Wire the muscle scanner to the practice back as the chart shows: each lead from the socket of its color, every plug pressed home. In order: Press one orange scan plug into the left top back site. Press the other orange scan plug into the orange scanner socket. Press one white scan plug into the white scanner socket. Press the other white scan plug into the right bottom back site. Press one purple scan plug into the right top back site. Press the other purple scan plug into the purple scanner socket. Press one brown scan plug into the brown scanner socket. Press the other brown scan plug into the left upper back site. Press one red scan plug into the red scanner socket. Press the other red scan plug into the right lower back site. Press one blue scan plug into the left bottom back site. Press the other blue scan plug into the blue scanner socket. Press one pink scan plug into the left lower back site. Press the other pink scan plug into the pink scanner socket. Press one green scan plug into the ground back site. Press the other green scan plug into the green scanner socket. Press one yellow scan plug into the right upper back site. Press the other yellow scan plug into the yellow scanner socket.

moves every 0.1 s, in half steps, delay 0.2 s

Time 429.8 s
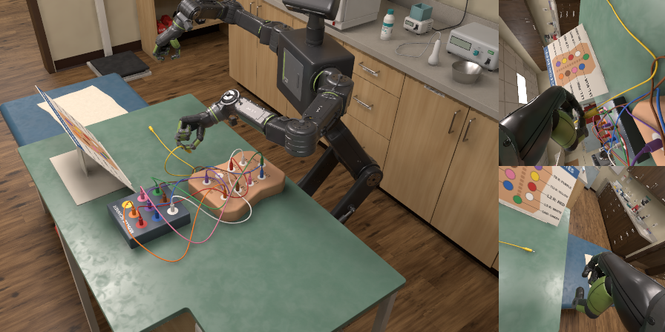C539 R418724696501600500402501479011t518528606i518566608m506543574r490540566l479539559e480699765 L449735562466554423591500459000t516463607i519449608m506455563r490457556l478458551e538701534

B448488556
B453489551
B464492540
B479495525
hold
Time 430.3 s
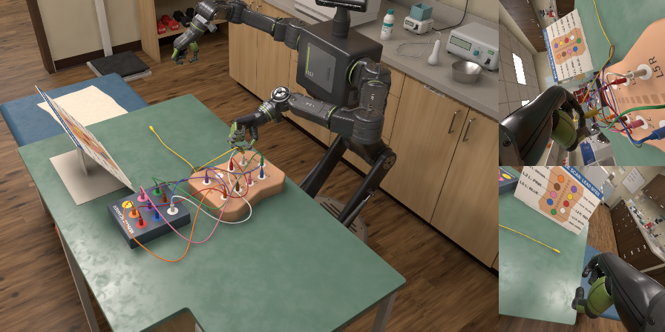C539 R438722685499600500408499460011t518528606i518566608m506543574r490540566l479539559e482699763 L494733559481554418598501478000t516463607i519449608m506455563r490457556l478458551e584701547

hold
hold
hold
hold
hold
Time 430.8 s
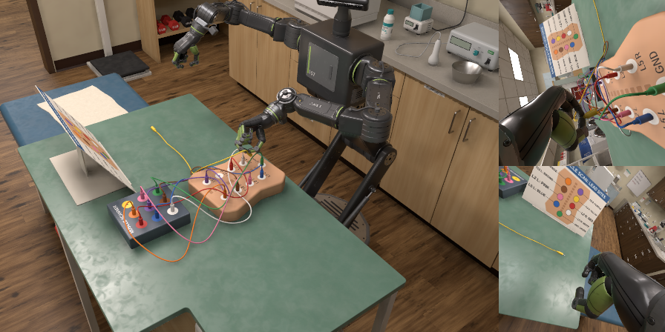C539 R437724681500600500410500457011t518528606i518566608m506543574r490540566l479539559e482699762 L497734557484554418598500481000t516463607i519449608m506455563r490457556l478458551e593701552

hold
hold
hold
hold
hold
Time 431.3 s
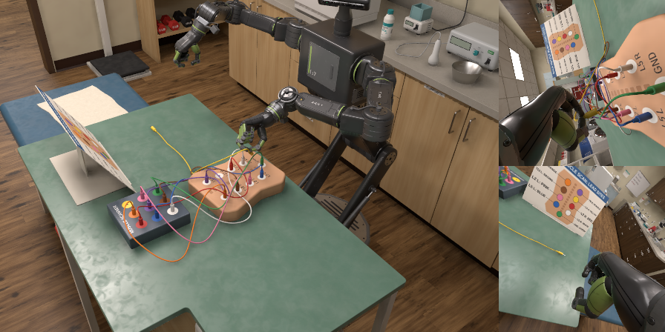C539 R438723682500600500410500457011t518528606i518566608m506543574r490540566l479539559e482699762 L498734558484554417598500481000t516463607i519449608m506455563r490457556l478458551e593701552

hold
L481496498500492500500
L455498493500482500500
L435500493500468500500t502492496
L428504494497458501500
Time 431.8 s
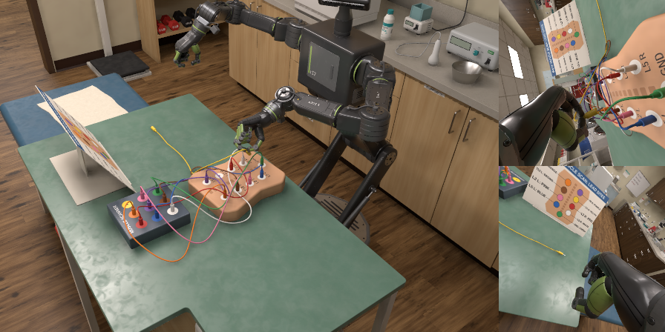C539 R439723682500600500410500457011t518528606i518566608m506543574r490540566l479539559e482699762 L495733558487554417599500485000t516463607i519449608m506455563r490457556l478458551e590701552

L430514494497456501500t502490495i502509494
L438528496498456499500t502489494i502510493
L452542496497460501500t503488493i503511492e411522569
L465550495499468502500t503486492i503512491
L482548496499480502500t503485492i503513491
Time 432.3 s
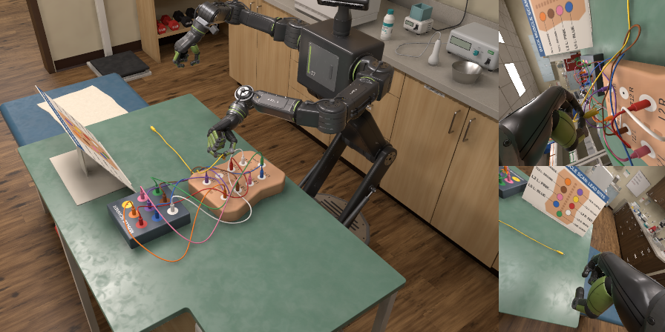C539 R438723682500600500410500457011t518528606i518566608m506543574r490540566l479539559e482699762 L478738556520553418597500524000t516463607i519448608m506455563r490457556l478458551e562704566

L496540498499490502500
L503522497t503487493i503512492
Lt502491495i502508494
Lt502493496i502507495
hold
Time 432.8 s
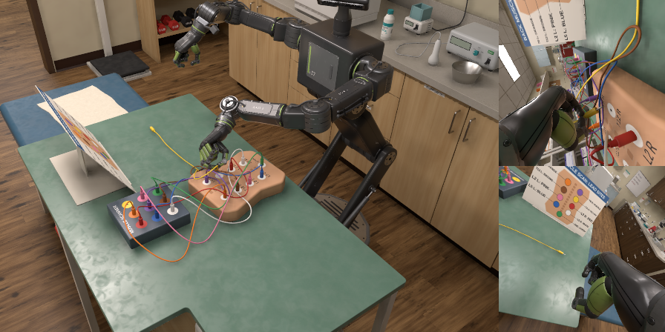C539 R438723682500600500410500457011t518528606i518566608m506543574r490540566l479539559e482699762 L474749555531553421593501537000t516462607i519448609m506455563r490457556l478458551e552710575

hold
Li498507496
hold
hold
hold
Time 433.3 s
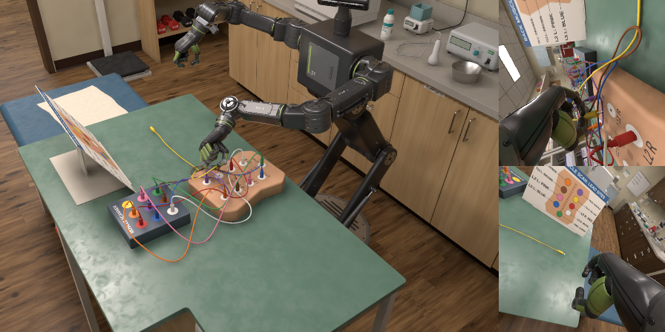C539 R438723682500600500410500457011t518528606i518566608m506543574r490540566l479539559e482699762 L474749555531553421593501537000t516463607i521448608m506455563r490457556l478458551e553710575

hold
hold
hold
hold
L504498502489500495500
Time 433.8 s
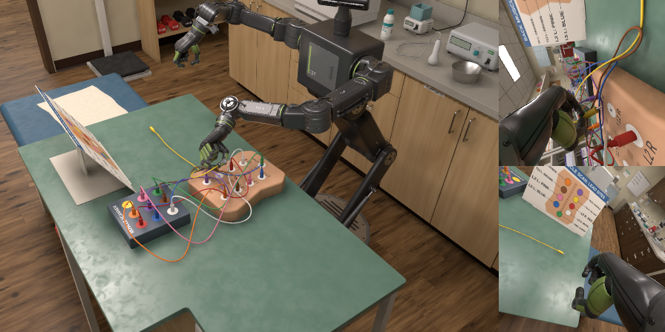C539 R438723682500600500410500457011t518528606i518566608m506543574r490540566l479539559e482699762 L474748555531553421593501537000t516463607i519448608m506455563r490457556l478458551e553710575

L505498502480500491500
L507498503477500492500
L507496503477500492500
L507498503477500492500
L508498501479500493500
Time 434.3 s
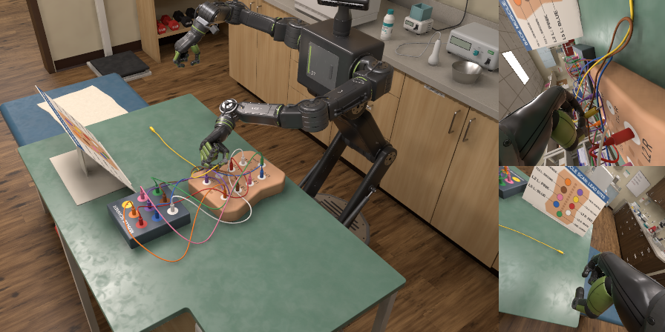C539 R438723682500600500410500457011t518528606i518566608m506543574r490540566l479539559e482699762 L475748556533540414593501537000t516463607i519448608m506455563r490457556l478458551e551710578

L505498502487500494500
hold
L503498499
hold
L503500499
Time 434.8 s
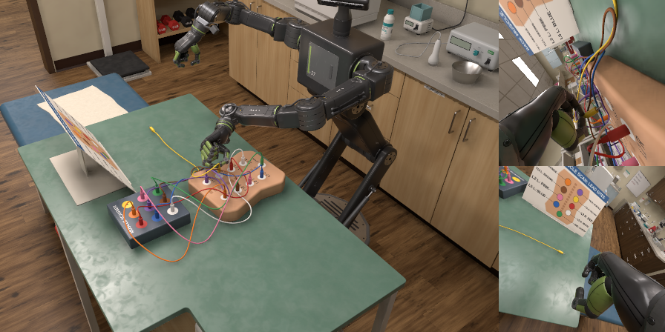C539 R438723682500600500410500457011t518528606i518566608m506543574r490540566l479539559e482699762 L475747556535527410593500537000t516463607i519448608m506455563r490457556l478458551e549711580

L504504502
L505508502
L505508498
L504508495
L503506493
L502506495
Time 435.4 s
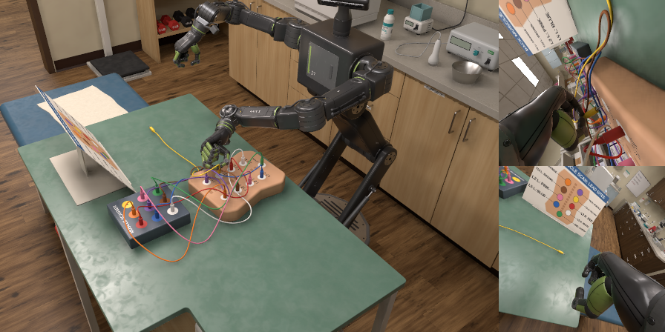C539 R438723682500600500410500457011t518528606i518566608m506543574r490540566l479539559e482699762 L476749556535527410593500537000t516463607i519448608m506455563r490457556l478458551e549712580

L503506497
L503504503
L501502507
L500502513t502491495i502508494e491494511
L501502518t503490495i502510494e493496510
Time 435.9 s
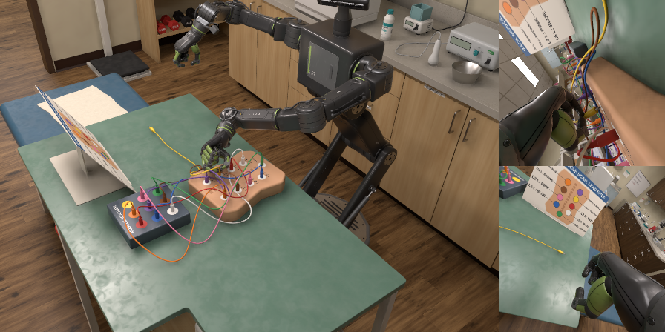C539 R438723682500600500410500457011t518528606i518566608m506543574r490540566l479539559e482699762 L476751555535527410593500537000t516463607i519448609m506455563r490457556l478458551e549714581

L499502522t503489494i502511493
L499506522t504487493i503512492
L501506518504502502500t504486491i503513490
L503506512514502504500t504485491i503514490
L503506503524500509500
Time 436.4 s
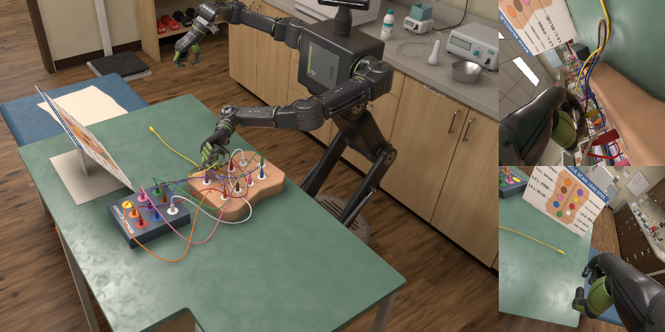C539 R438723682500600500410500457011t518528606i518566608m506543574r490540566l479539559e482699762 L475750559535527410593501537000t515463607i519448609m506455563r490457556l478458551e547713583

L503504499528500511500
L504504500530500511500
L504506500530500511500
L504506500531500510500
L504508500531500510500
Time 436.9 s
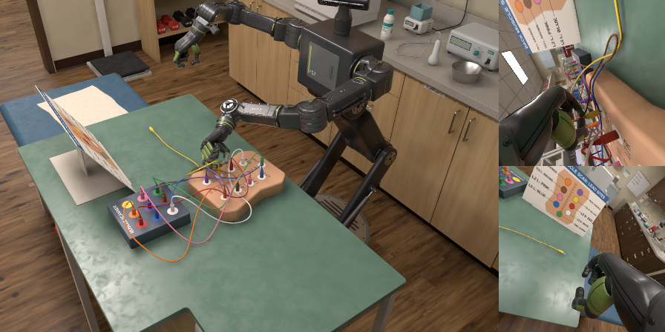C539 R438723682500600500410500457011t518528606i518566608m506543574r490540566l479539559e482699762 L475751560532547418593501536000t515463607i519448609m506455563r490457556l478458551e550712578

L503508497528500511500
L505508498519500506500e513496486
Le504498495
hold
hold
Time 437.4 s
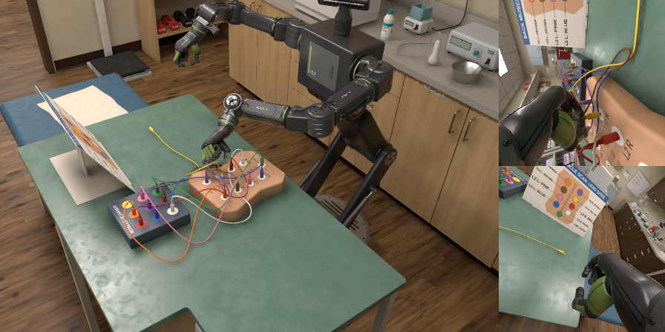C539 R438723682500600500410500457011t518528606i518566608m506543574r490540566l479539559e482699762 L475752561526568431593501536000t515462607i519448609m506455563r490457556l478458551e555712573

L504514500t505483490i504517487
L506518501t506480487i505519484
L506520501t506479486i505520483
L504522500
hold
